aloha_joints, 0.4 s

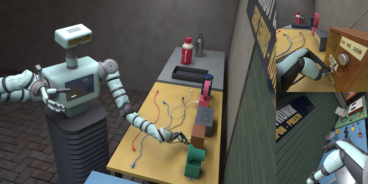R joints 20 109 18 129 -121 51 -40, 453 -255 530, 63 77 -12, 72 -63 -27, 81, tips 13 -10 103, 18 89 104, 3 90 105. L joints 46 -1 22 53 -42 -92 173, 609 386 43, 64 44 -63, 56 -83 0, 1, tips 12 -28 104, 14 -47 105, 6 -38 53. Torso joints 284. Base. Camera 1264 -604 1033, -65 58 -49, 67 75 1
[0.802, -0.020, 0.384, 0.927, -0.732, -1.607, 3.014, 0.02, 0.012, -0.028, 0.104, 0.014, -0.047, 0.105, 0.006, -0.038, 0.053, 0.343, 1.897, 0.320, 2.252, -2.119, 0.899, -0.697, 1.00, 0.013, -0.010, 0.103, 0.018, 0.089, 0.104, 0.003, 0.090, 0.105, 0.284, 0.000, 0.000, 0.000]

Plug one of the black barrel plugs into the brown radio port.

[0.883, -0.026, 0.510, 0.799, -0.872, -1.518, 3.022, 0.00, 0.018, -0.061, 0.087, 0.021, -0.014, 0.085, 0.006, -0.038, 0.053, 0.338, 1.928, 0.304, 2.244, -2.109, 0.862, -0.671, 1.00, 0.013, -0.010, 0.103, 0.018, 0.089, 0.104, 0.003, 0.090, 0.105, 0.284, 0.000, 0.000, 0.000]
